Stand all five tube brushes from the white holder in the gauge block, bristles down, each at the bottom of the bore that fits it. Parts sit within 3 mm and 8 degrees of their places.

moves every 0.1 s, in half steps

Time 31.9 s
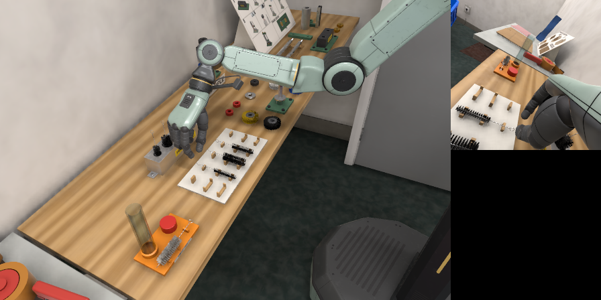C542 R467656424503599486436491424004t520539648i521573650m508552589r487548579e566612442

R497514503487502475500
R498508502490502481500
hold
R500500500
R500500500500500500500
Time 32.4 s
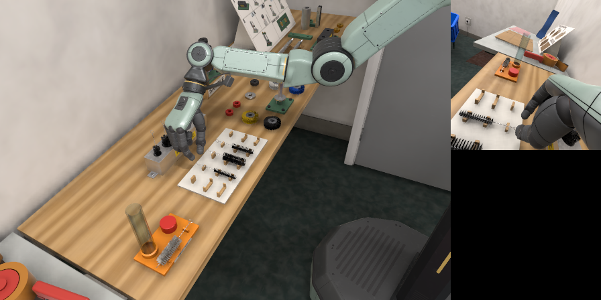C542 R467658424514597479434493425004t520539648i521573650m508552589r487548579e560606445

R500500500
R500500500
R500502500
R500516498
R503528497
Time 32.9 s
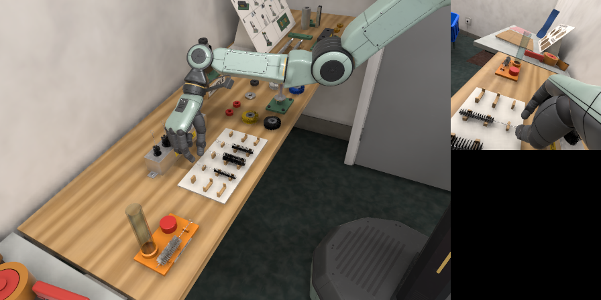C542 R467660424514597479434493425004t520539648i521573650m508552589r487548579e559606445

R503530497500498502500
R500528498
R500520498
R500512498
hold
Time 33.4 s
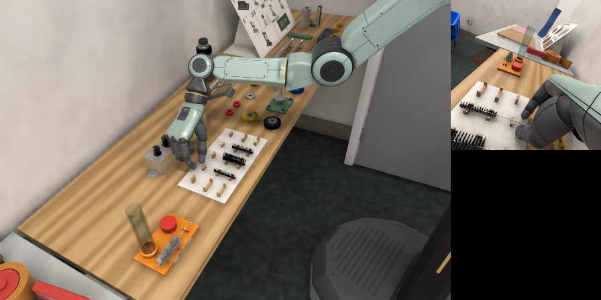C542 R467666423513597479435493425004t520539648i521573650m508552589r487548579e559606445

hold
hold
Rt500502500i500498500
Rt500504500i501497500
hold
Rt499504500i500497500
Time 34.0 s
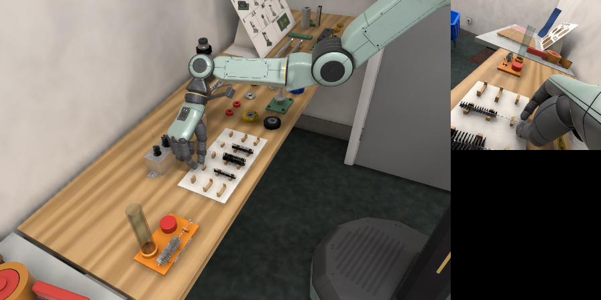C542 R467666423513597479435493425000t520543648i522570650m508552589r487548579e559606445

Rt500503500i500497500
Rt500503500i500497500
Rt500503500i500497500
Rt500503500i500497500
Rt500503500i500496500
